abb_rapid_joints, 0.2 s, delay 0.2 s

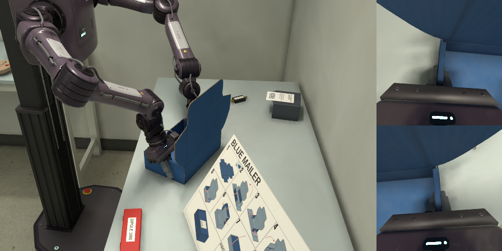R joints 76 48 -115 102 -48 -38 -19, 475 -248 824, 37 -15 -92, -40 -92 0, 9. L joints 78 7 -116 68 -42 -16 -52, 570 -23 822, 36 -15 -92, -39 -92 0, 9. Torso joints 803. Base. Camera 698 -1261 1702, -13 82 -55, 99 16 0
T_ROB_R: MoveAbsJ [76.3,48.1,-115.5,102.0,-48.4,-38.3,-19.3], vmax, fine, tool0;
T_ROB_R: g_MoveTo 8.9;
T_ROB_L: MoveAbsJ [77.7,7.1,-116.2,68.2,-42.1,-16.3,-52.3], vmax, fine, tool0;
T_ROB_L: g_MoveTo 8.9;
Set_torso [803.2];
Set_base [0.0,0.0,0.0];

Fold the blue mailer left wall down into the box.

T_ROB_R: MoveAbsJ [75.9,47.8,-116.0,101.9,-47.1,-40.2,-19.7], vmax, fine, tool0;
T_ROB_R: g_MoveTo 19.9;
T_ROB_L: MoveAbsJ [77.2,7.8,-116.8,69.2,-39.1,-18.2,-52.8], vmax, fine, tool0;
T_ROB_L: g_MoveTo 19.9;
Set_torso [802.3];
Set_base [0.0,-0.1,0.0];
